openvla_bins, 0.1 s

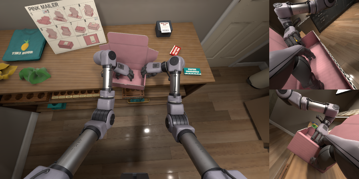R 77 -92 713, -34 32 88, -93 -21 -28, 5, tips 15 41 122, 22 60 124, 5 61 124, -12 62 120, -32 64 109. L -72 -78 727, 1 38 93, -100 -5 4, 82, tips 14 1 124, 25 -94 126, 5 -98 125, -15 -94 122, -38 -93 108. Base. Head 0 69. Camera 1526, 0 -36 -93

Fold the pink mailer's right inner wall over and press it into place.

128 128 131 126 136 125 0 128 128 128 128 128 128 128 128 128 128 128 128 128 128 128 128 128 128 128 128 128 212 128 128 128 128 128 128 128 129 128 128 128 128 128 128 128 128 128 128 128 128
